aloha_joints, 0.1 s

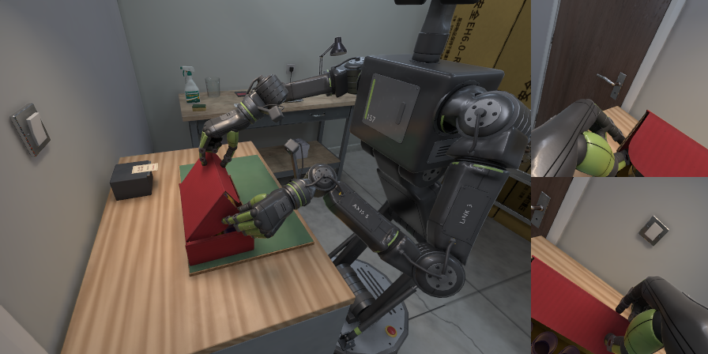R joints 73 23 -67 106 27 -91 67, 563 -40 184, 28 1 -96, 96 1 28, 19, tips 15 24 125, 15 71 126, 7 44 74, -10 40 66, -21 39 59. L joints 24 21 -42 116 -29 -75 122, 561 116 125, 80 -40 -44, -51 -84 -17, 0, tips 16 -34 124, 17 -53 125, 7 -45 63, -11 -43 56, -22 -42 51. Torso joints 450. Base. Camera 622 529 502, -27 -79 -54, -95 32 2
[0.425, 0.365, -0.729, 2.030, -0.510, -1.316, 2.122, 0.00, 0.016, -0.034, 0.124, 0.017, -0.053, 0.125, 0.007, -0.045, 0.063, -0.011, -0.043, 0.056, -0.022, -0.042, 0.051, 1.279, 0.402, -1.178, 1.846, 0.478, -1.590, 1.178, 0.19, 0.015, 0.024, 0.125, 0.015, 0.071, 0.126, 0.007, 0.044, 0.074, -0.010, 0.040, 0.066, -0.021, 0.039, 0.059, 0.450, 0.000, 0.000, 0.000]

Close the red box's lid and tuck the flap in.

[0.428, 0.366, -0.727, 2.030, -0.501, -1.314, 2.118, 0.10, 0.016, -0.025, 0.124, 0.016, -0.064, 0.125, 0.007, -0.044, 0.064, -0.011, -0.042, 0.057, -0.021, -0.041, 0.052, 1.276, 0.403, -1.181, 1.844, 0.474, -1.587, 1.179, 0.22, 0.014, 0.021, 0.125, 0.015, 0.070, 0.126, 0.007, 0.044, 0.074, -0.010, 0.040, 0.066, -0.021, 0.039, 0.059, 0.449, 0.000, 0.000, 0.000]
